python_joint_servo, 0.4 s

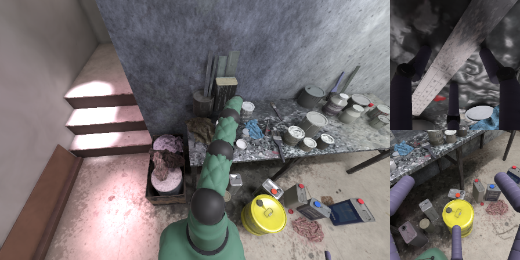R joints 3 -9 42 129 116 45 -19, 418 -13 287, 56 76 -33, 81 -42 41, 102. L joints 65 60 1 41 -10 59 -93, 327 806 9, 0 0 -100, 52 85 0, 68. Torso joints 156. Camera -20 76 919, 6 61 -79, 100 -9 0
right.servo_j([0.058, -0.165, 0.728, 2.247, 2.033, 0.781, -0.340])
right.gripper.move(0.102)
left.servo_j([1.129, 1.052, 0.022, 0.719, -0.170, 1.035, -1.616])
left.gripper.move(0.068)
torso.move(0.156)

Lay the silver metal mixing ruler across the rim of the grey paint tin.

right.servo_j([0.056, -0.165, 0.727, 2.247, 2.035, 0.780, -0.340])
left.servo_j([1.130, 1.061, 0.022, 0.713, -0.171, 1.034, -1.616])
left.gripper.move(0.053)
